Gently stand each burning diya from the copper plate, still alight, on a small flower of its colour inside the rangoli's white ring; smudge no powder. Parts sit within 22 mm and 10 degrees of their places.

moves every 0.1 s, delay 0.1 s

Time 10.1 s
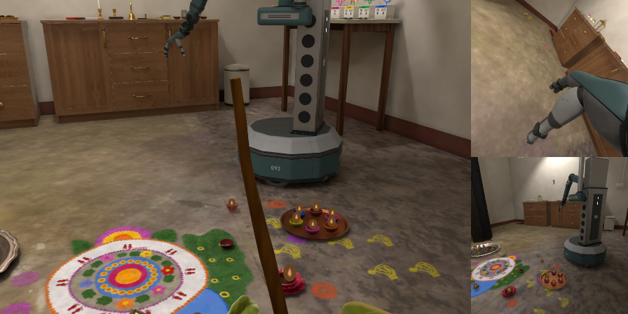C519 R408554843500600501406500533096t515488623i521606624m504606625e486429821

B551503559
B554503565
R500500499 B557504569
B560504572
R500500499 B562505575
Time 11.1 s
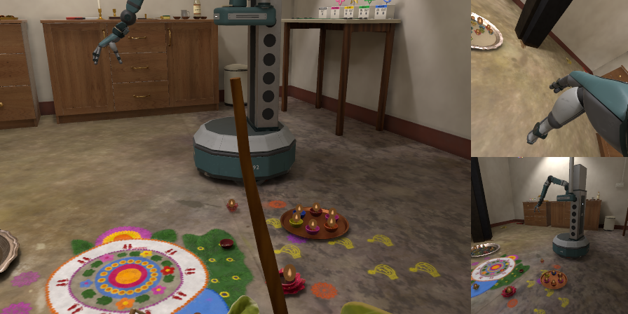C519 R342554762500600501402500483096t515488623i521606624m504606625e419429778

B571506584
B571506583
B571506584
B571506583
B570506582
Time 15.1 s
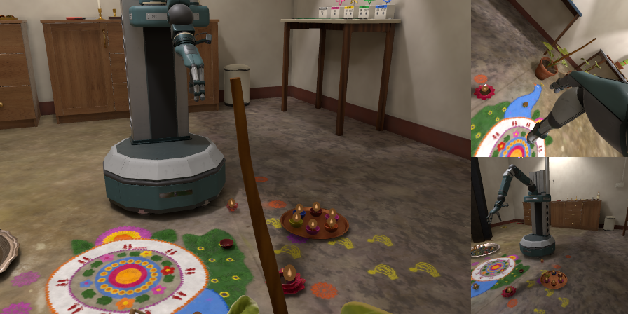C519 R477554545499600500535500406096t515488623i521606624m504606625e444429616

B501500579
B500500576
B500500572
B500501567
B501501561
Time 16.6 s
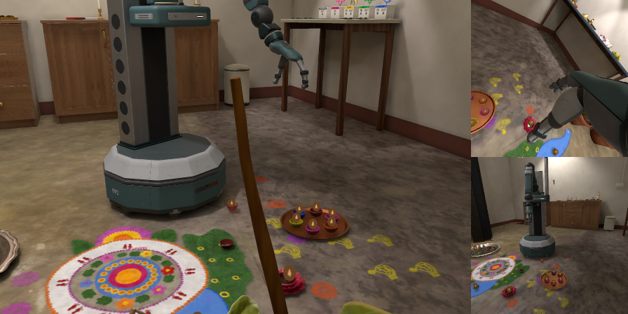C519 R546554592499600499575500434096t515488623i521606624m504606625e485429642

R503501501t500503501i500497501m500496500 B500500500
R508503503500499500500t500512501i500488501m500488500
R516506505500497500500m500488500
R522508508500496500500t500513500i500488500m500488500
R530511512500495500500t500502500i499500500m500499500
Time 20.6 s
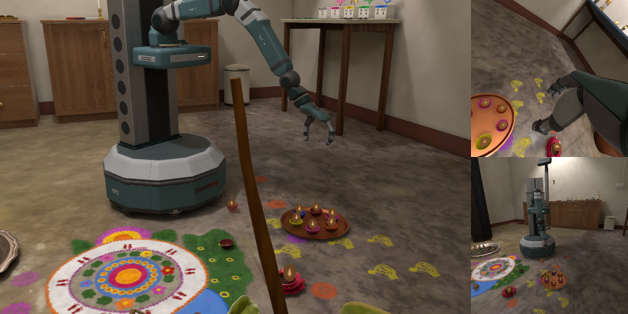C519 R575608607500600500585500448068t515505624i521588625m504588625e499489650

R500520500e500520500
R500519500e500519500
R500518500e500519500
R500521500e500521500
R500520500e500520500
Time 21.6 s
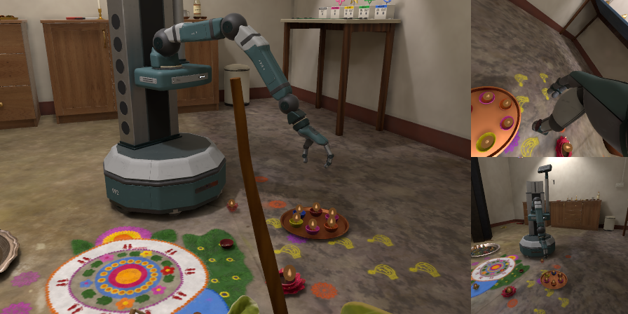C519 R575630607500600500585500448068t515505624i521588625m504588625e499511650

R500522500e500522500
R500520500e500520500
R500516500e499517500
R500513500e499514500
R500508500e499509500
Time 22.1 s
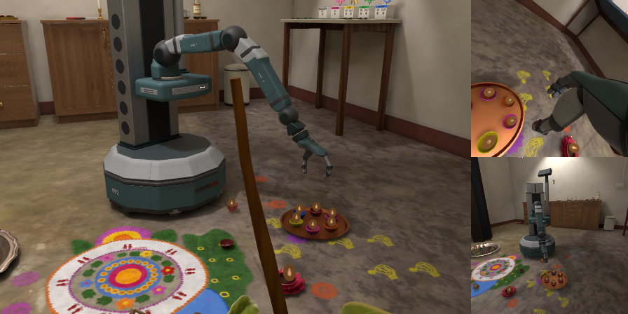C519 R575641607500600500585500448068t515505624i521588625m504588625e499522650

R500503500
hold
hold
hold
hold
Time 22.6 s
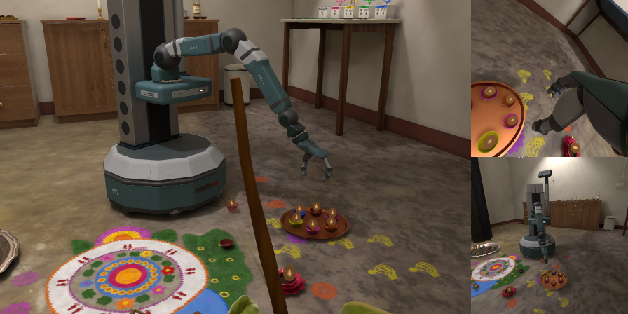C519 R575642607500600500585500448068t515505624i521588625m504588625e499524650

hold
R500502500
R500508500e500508500
R500514500e500515500
R500520500e500520500
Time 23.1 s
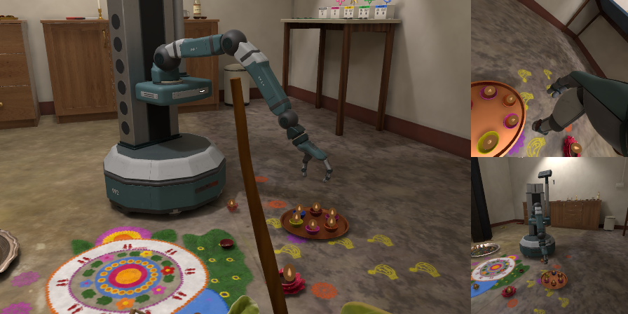C519 R575644607500600500585500448068t515505624i521588625m504588625e499525650

R500524500e501524499
R500525500e501524499
R500522500e500521500
R500520500e500521500
R500522500e500522500
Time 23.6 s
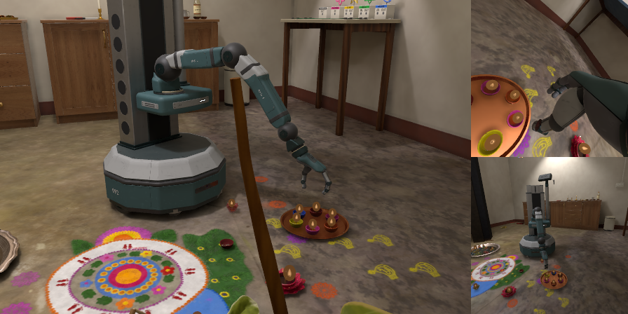C519 R575657607500600500585500448068t515505624i521588625m504588625e499537650

R500520500e500521500
R499521500e500521500
R500522500e500522500
R500522500e500522500
R500521500e500521500
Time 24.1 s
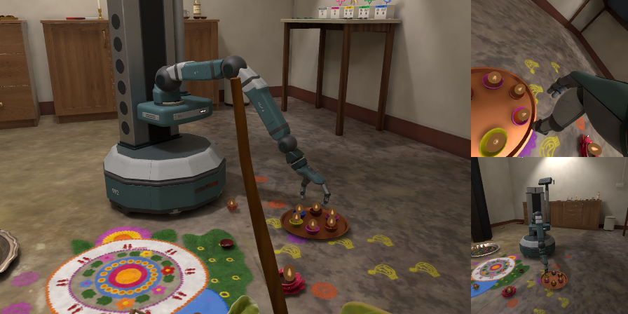C519 R575669607500600500585500448068t515505624i521588625m504588625e499549650

R500520500e500520500
R500519500e500519500
R500517500e500518500
R500513500e499515501
R500507500
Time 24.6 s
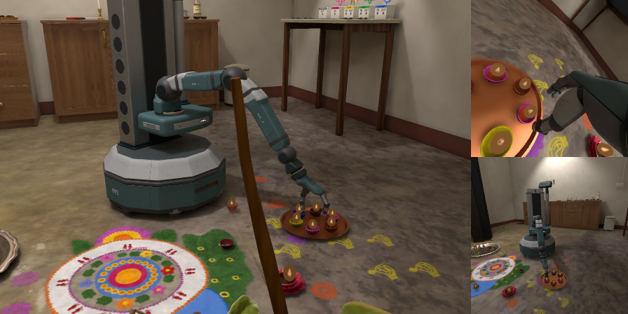C519 R575679607500600500585500448068t515505624i521588625m504588625e499560650

hold
hold
hold
hold
R501505502
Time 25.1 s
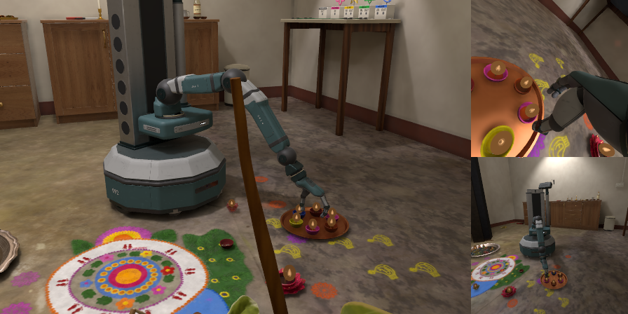C519 R575680607500600500585500448068t515505624i521588625m504588625e499562650

R501512504
R502521504500499500500
R502527504
R501527503
R500524501
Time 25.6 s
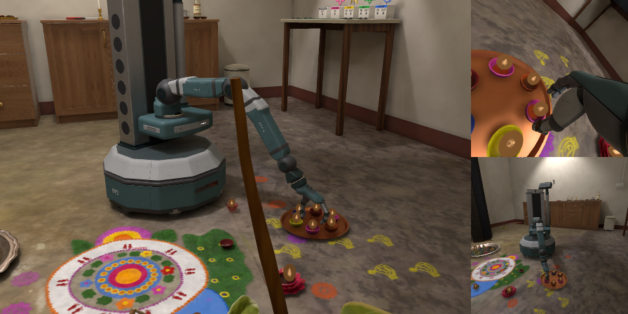C519 R576689609500600500586500449068t515505624i521588625m504588625e500568650

R500520500
R500516500t500507500i500494500m500494500
R500510500t500513500i500487500m500488500
R500506500m500488500
Rt500501500i500499500m500500499
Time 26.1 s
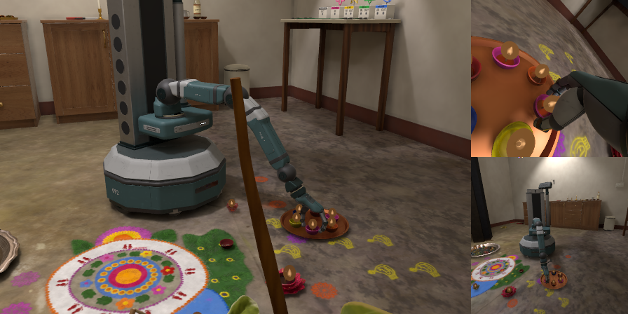C519 R576698609500600500586500449052t515513624i521580625m504581626e501577650

R500501500t500503500i500499500m500501500
Rt501508499i500497499m500500499
Rt501511499i500493500m500496500
hold
Rt500510499i500492500m500495500
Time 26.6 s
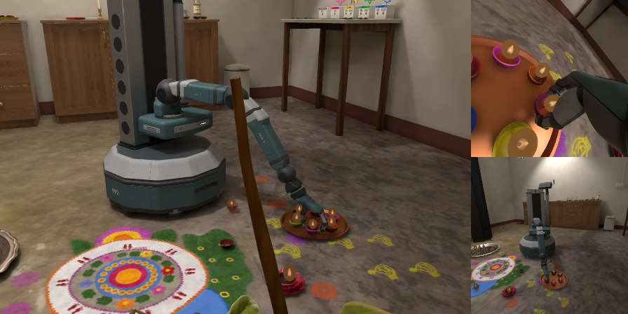C519 R576698609500600500586500449048t515516624i521579625m504580625e501578650

R500496500i500492499
R500491500i500492499
R500481500m500496499
R499473500
R496467497
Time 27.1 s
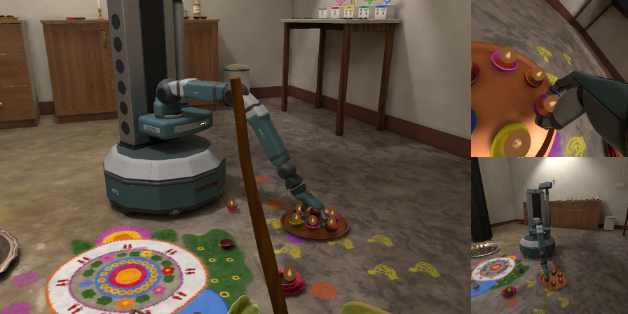C519 R576694609500600500586500449047t515516624i521578626m504579625e501574650

R491467494500501501500
R483471489500503501500
R475477483500505500500
R466485477500507500500
R458492472500508501500
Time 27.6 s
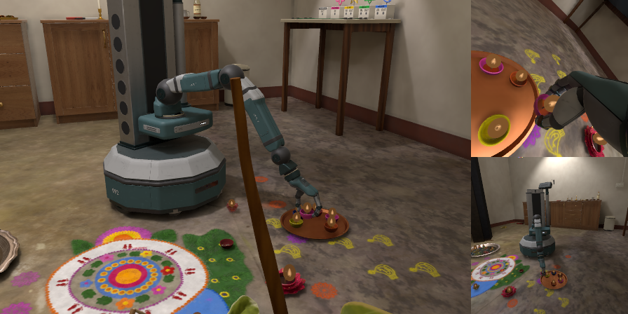C519 R567678603500600500583499444047t515516624i521578626m504579625e496558648

R454497470500509501500
R453499469500510500500
R452500468500510500500
R453499468500510501500
R453500468500510501500
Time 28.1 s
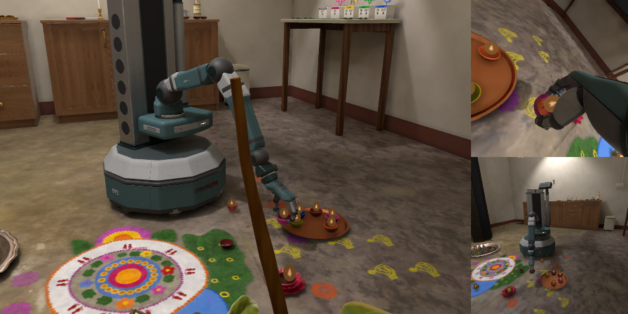C519 R543676587500600500572500431047t515516624i521578626m504579625e486550639

R452500468500510500500
R451500468500510500500
R452500468500510500500
R452500468500510500500
R452500468500510500500
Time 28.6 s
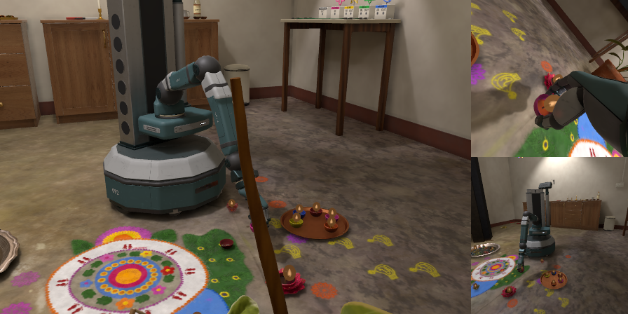C519 R518676571500600500557500418047t515516624i521578626m504579625e474548629

R452500468500510500500
R451500468500511500500
R451499469500510500500
R451499469500510501500
R452500468500510500500
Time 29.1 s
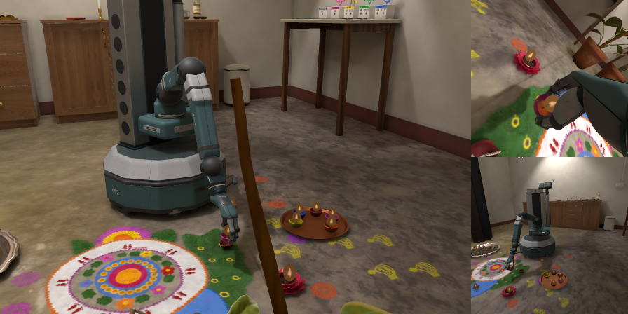C519 R493676554500600500540500408047t515516624i521578626m504579625e461548621

R452500469500510500500
R451500469500510500500
R451499469499509500500
R452500469499509500500
R452500469500509500500
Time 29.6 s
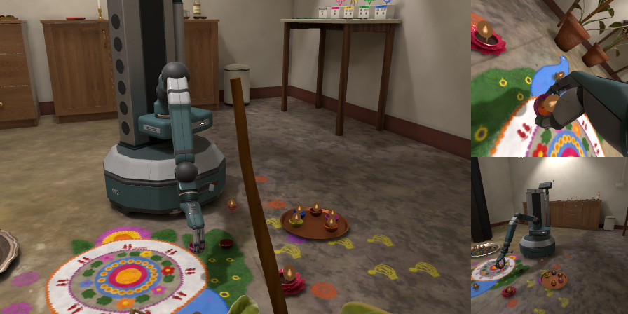C519 R470676539500600500524500403047t515516624i521578626m504579625e447551615

R452500469500509500500
R453501470500508500500t501511499i499493499
R458504474500507500500
R466507479499506500500
R477508486
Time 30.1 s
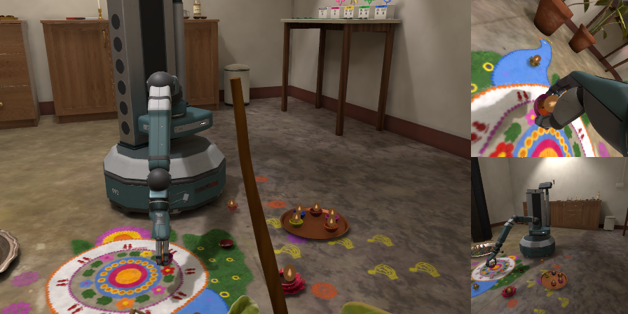C519 R445678522500600501508501400047t515516624i521578626m504578625e435559611

R487508493
R494505497500501500500
hold
hold
hold
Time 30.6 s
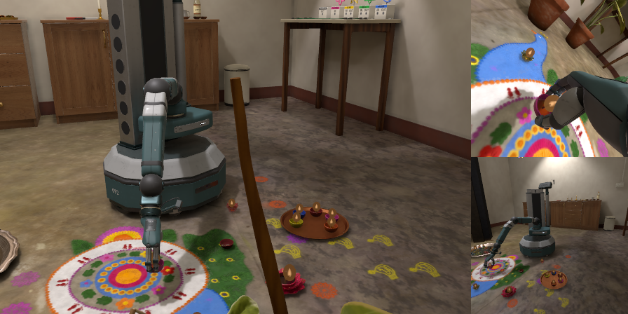C519 R440680519500600500505500400047t515516624i521578626m504578625e432565609

hold
hold
R501503501
R502508501499499501500
R502516501
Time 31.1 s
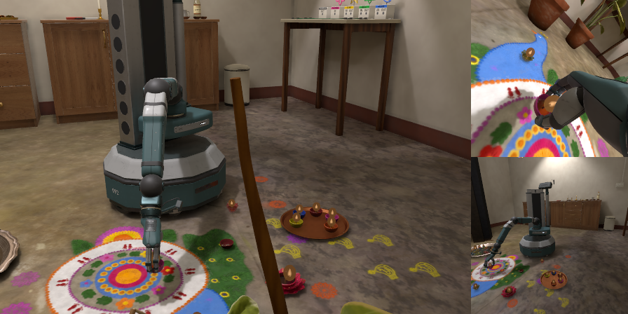C519 R440681519500600500505500400047t515516624i521578626m504578625e432565609

R502522501
R501525502500500500500
R501524501
R500521500
R500517500
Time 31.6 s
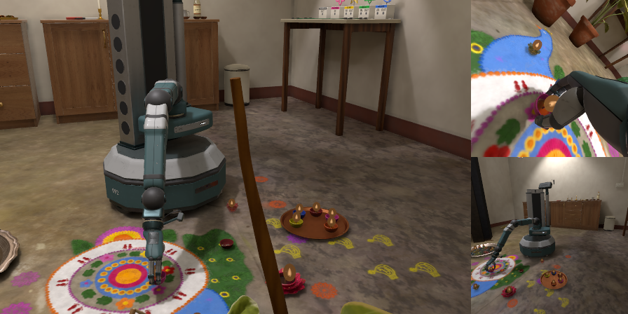C519 R441693520500600500506500400047t515516624i521578626m504578625e432575608

R500514500
R500511500
R500507500
R500504500t500508499i500494499m501497499
Rt500503500i500498500m500499500
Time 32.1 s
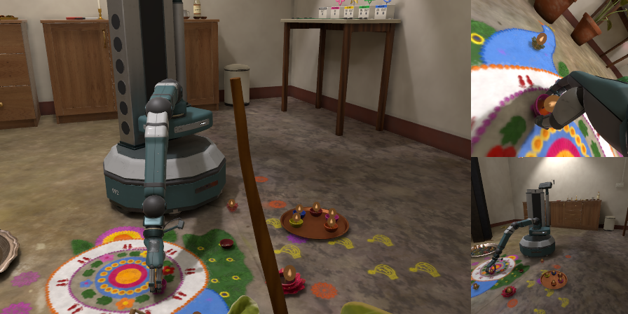C519 R441699520500600499506499400047t515516624i521578626m504578625e432582608

Rt500499500i500501500m500501500
Rt500497500i500503500m500503500
Rt500495500i500505500m500505500
Rt500493500i500507500m500507500
Rt500495500i500505500m500504500
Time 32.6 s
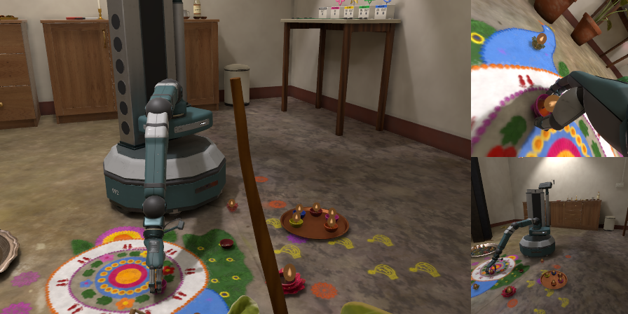C519 R441699520500600499506499400055t515512625i521582626m504582625e432582608

hold
hold
hold
R500493500501500500500
R500484500t500497500i500503500m500503500
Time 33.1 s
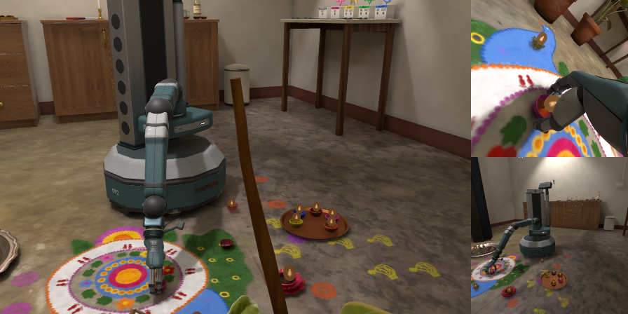C519 R441699520500600500506500400062t515508625i521586626m504585625e432582608

R501471500
R503463502
R510461506500500499500
R519466511501499498500
R532475519501498497500
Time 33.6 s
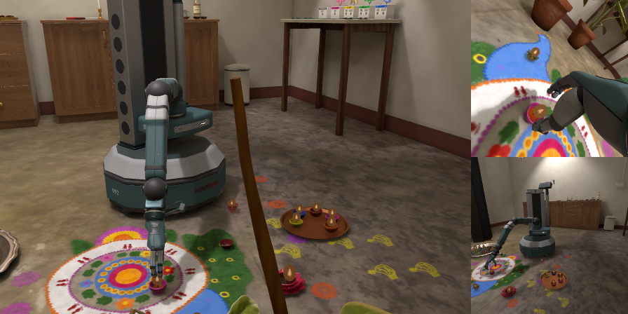C519 R443684521500600500506500400068t515505625i521588626m504588625e433567609

R543484526501498496500
R550493531501497495500
R554498533501497495500
R556500534501497494500
R558500534501497494500
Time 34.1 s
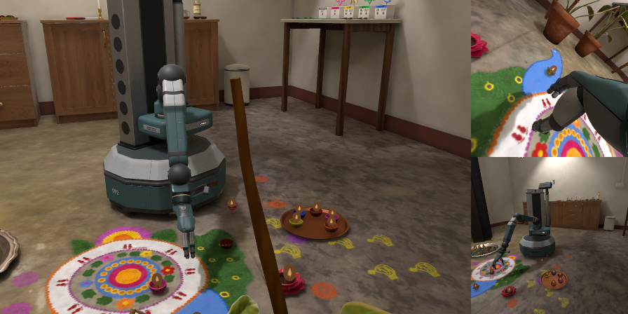C519 R468676537509600501511500401068t515505625i521588626m504588625e444553614

R558500534501497494500
R557500535501497493500
R557500535501497493500
R557500535502497493500
R558500535502497493500
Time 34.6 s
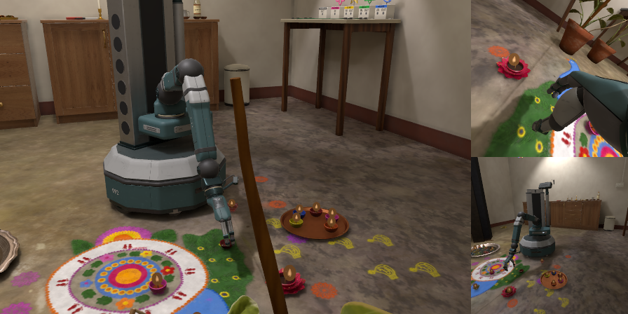C519 R498676555520598503517500401068t515505625i521588626m504588625e459549620

R558500535501497492500
R557500535501497492500
R557500535502496493500
R557501535502496493500
R557501535502496493500
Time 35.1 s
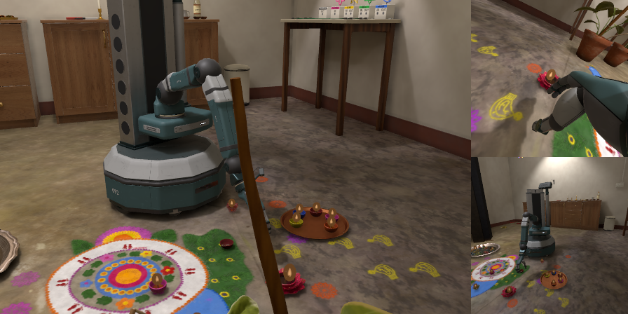C519 R529676574533594508523500403068t515505625i521588626m504588625e475550629

R557500535502495493500
R557500535501495493500
R557500535502495493500
R555501535502495494500
R552500532502495495500
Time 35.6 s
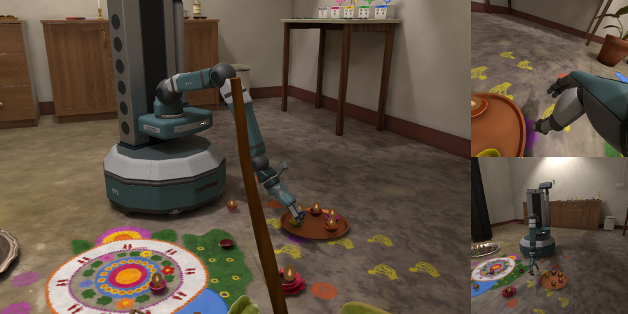C519 R556677590542590514531500405068t515505625i521588626m504588625e489555639

R548500530501495496500
R542500526501495496500
R535502522501496497500
R528503517501497497500
R521503513501498498500
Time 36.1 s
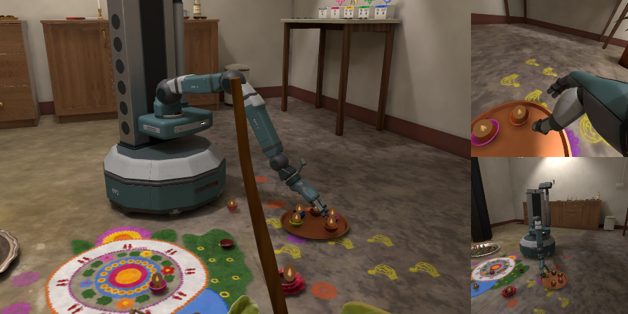C519 R582677606547586521540501408068t515505625i521588626m504588625e498562648

R514504509
R508504505500499499500
hold
hold
hold
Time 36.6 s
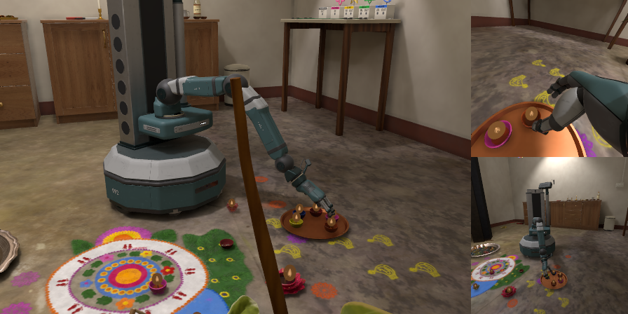C519 R587679610548585522541500409068t515505625i521588626m504588625e500567651

R505503503500499500500
R511508506500498500500
R516517510500497500500
R518524512500497499500
R514528509
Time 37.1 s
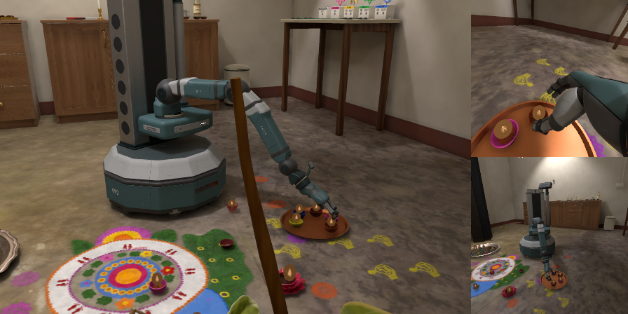C519 R592684613547585524544500410068t515505625i521588626m504588625e502572652

R507528505500499500500
R503524501
R501519500t500505500i500495500m500494500
R500513500t500511500i500489500m500488500
R499507500t500511500i500489500m500488500
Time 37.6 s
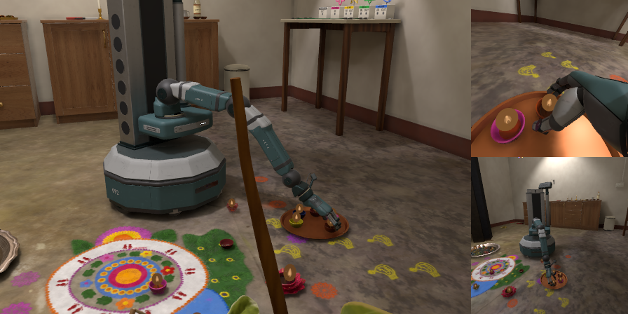C519 R595696615547585524546500411066t515506625i521588626m504587625e503587654

R499503499t500511500i500489500m500493500
Rt500498500i500495500m500499500
Rt500500499i500499500m500499500
Rt500505499i500498499m500497499
Rt501511499i500496499m500496499
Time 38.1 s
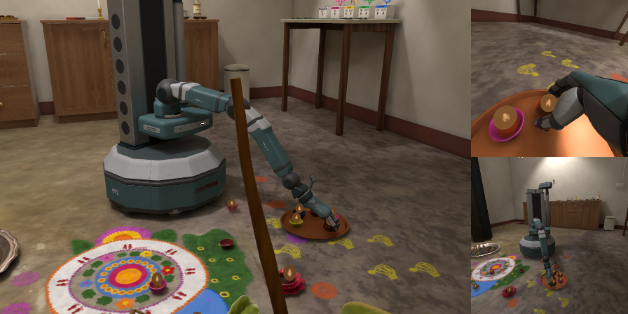C519 R595698615547585524546500411050t515512624i521576626m504578626e502589654

Ri500495499
R500498500t500512499i500493499m500495499
R500493500
R500485500m500494499
R501476500t500510498m501491498
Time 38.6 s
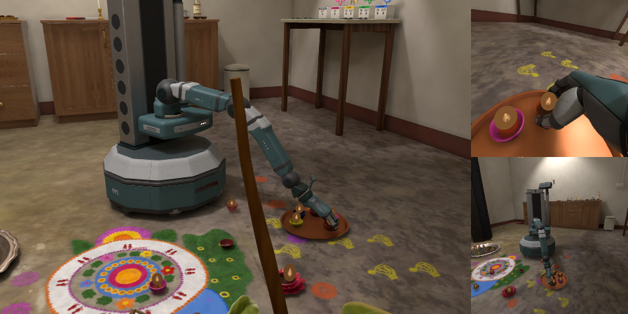C519 R595697615547585524545500411044t516516624i521572625m504578625e503588654

R498470499
R493467496500501500500
R485470491500502500500
R477476486500504500500
R467483480500506500500
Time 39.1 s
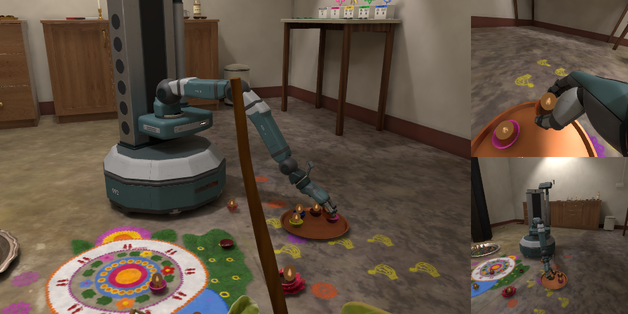C519 R590681612548585523543500410043t516516624i522571625m504578626e502571652

R456490473500507500500t499510499i499499500
R448495469500509501500
R443499466500510501500
R442500464500511500500
R441501464500511500500
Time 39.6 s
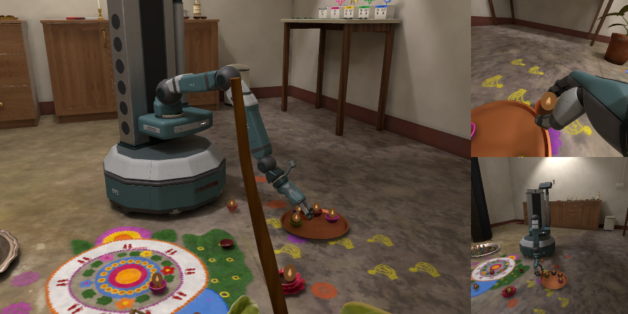C519 R565677596551585515529500404044t516516624i521571625m504578626e493558643

R441500464500512500500
R441500464500512501500
R441500463500512501500
R440500463500513500500
R440501464500513500500
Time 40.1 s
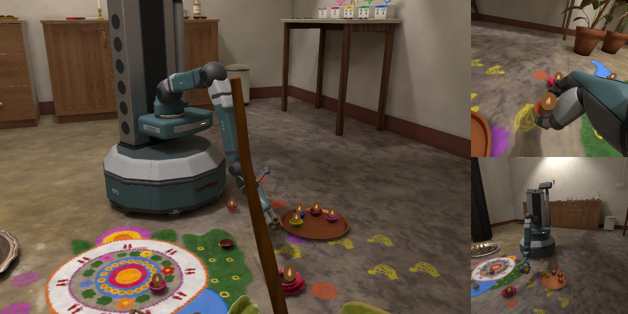C519 R534677576553585503507500400044t516516624i521571625m504578626e480553631

R440501463500513501500
R440500463500513501500
R440499463500513500500
R440500463500513500500
R440500464500512501500t498510499
